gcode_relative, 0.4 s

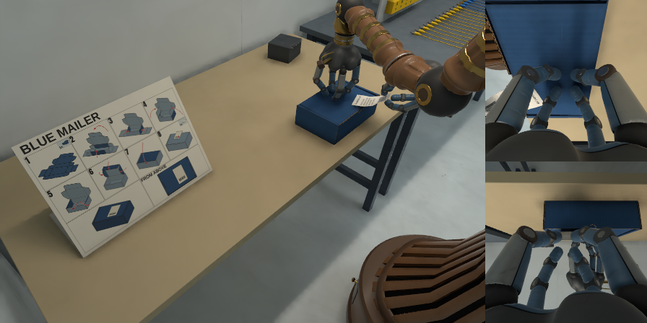R 448 -86 132, 75 1 -67, 46 71 53, 27, tips 0 -24 178, 25 0 179, 0 22 178, -22 0 178. L 614 -18 98, 0 0 -100, 70 71 0, 31, tips 0 25 178, 26 0 179, -1 -26 179, -24 0 179. Base. Camera 69 940 748, 53 -51 -68, -70 -72 -1

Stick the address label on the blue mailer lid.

T1 G91 G1 X-12.1 Y-101.1 Z5.8 A0.1 B2.6 C-0.3 S29.6
T1 M100 (index) 0.6 0.0 -0.3
T2 G91 G1 X0.0 Y-0.4 Z0.0 A0.0 B0.0 C0.0 S32.0
T2 M100 (index) -1.2 -0.5 -0.1
T2 M100 (middle) 0.8 1.1 -0.4
